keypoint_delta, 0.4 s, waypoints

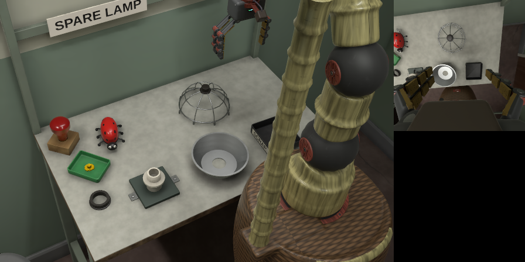R 163 930 1185, -1 100 -1, 90 1 44, 132. Camera 1241, 3 74 68, 100 -4 0

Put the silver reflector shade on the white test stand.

R532558475522484502422509467
